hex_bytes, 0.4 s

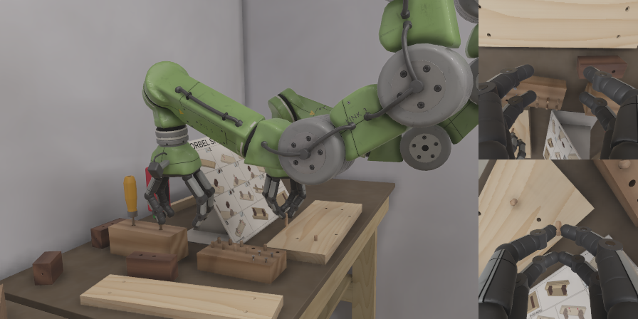R 98 320 1066, -4 99 10, -95 -1 -32, 3, tips 18 -9 147, 18 10 147, -18 6 145, -18 -6 145. L -121 259 851, 4 99 13, -94 0 33, 58, tips 18 37 146, 18 -37 147, -18 -36 147, -18 36 147. Base. Camera 420, -1 17 98, 100 4 0

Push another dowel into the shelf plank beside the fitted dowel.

7896879697F78047DAFFF8008008008008008008008008008008008008008008008008008008A5800800800800800800800800800800800800800800800
